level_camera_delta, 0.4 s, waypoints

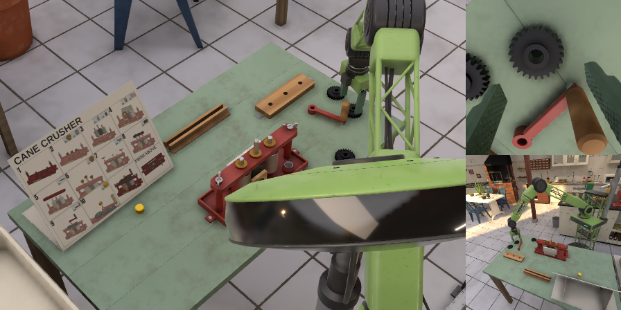R 392 1442 1532, 0 100 0, 41 0 -91, 80. Base. Camera 1499, 0 74 67, 100 -1 0

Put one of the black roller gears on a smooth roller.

R513514508500501501500 B500500500
